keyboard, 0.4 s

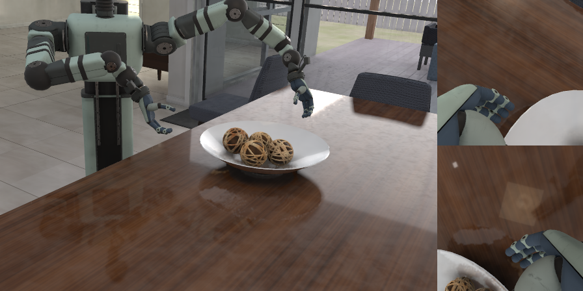R -128 514 1475, 96 15 -25, -17 98 -5, 60, tips 13 3 104, 18 75 105, 4 77 105, -11 78 102. L 329 510 1669, -23 53 -81, -73 -65 -21, 60, tips 12 -3 104, 18 -75 105, 3 -75 105, -10 -76 102. Camera 669, 2 37 93, 100 -5 0

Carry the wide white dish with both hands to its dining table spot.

R> a32 r21 w11 x1 L> a11 r10 w11
